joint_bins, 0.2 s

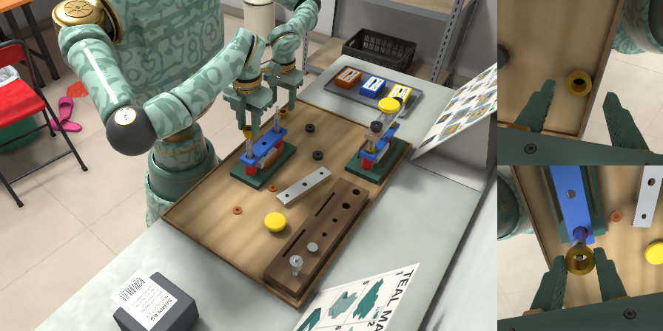R joints 81 28 -78 116 124 -125 40, 386 -81 183, 0 0 -100, 100 0 0, 31. L joints 47 48 -68 133 97 -122 28, 311 184 65, 0 1 -100, -100 0 0, 54. Torso joints 356. Base. Camera 870 -676 822, -45 54 -71, 79 61 -4

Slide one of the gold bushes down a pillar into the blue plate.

121 128 127 127 118 131 125 49 128 128 128 128 128 128 128 126 128 128 128 128
